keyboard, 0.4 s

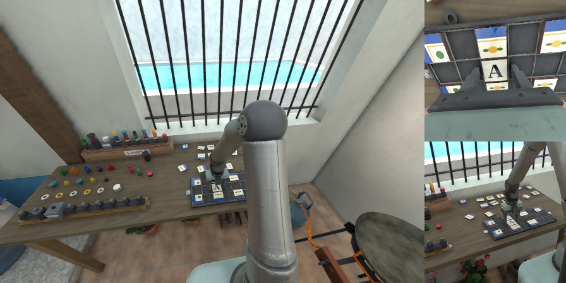R 24 679 452, 0 100 0, 99 0 14, 66. Camera 703, 0 63 78, 100 0 0

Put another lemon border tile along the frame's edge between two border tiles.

> a5 r10 w9 q1
